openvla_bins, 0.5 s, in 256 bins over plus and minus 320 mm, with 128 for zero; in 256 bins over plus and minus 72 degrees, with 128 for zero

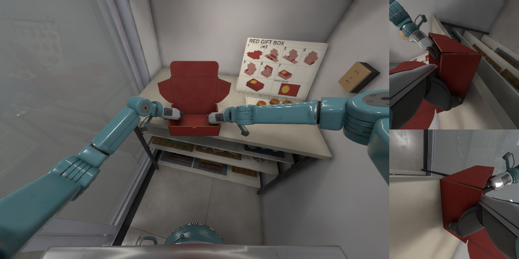R 112 -68 675, 13 -23 96, -98 14 17, 3, tips 16 39 123, 20 58 125, 5 56 124. L -109 -66 676, -7 1 100, -100 -3 -7, 20, tips 15 -33 123, 21 -70 125, 3 -66 125. Base. Head 0 50. Camera 1305, 0 -64 -77

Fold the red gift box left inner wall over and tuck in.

128 128 128 128 128 128 0 128 128 128 128 128 128 128 128 128 128 127 128 125 129 127 0 128 125 127 128 130 127 128 129 128 128 128 128 128 128
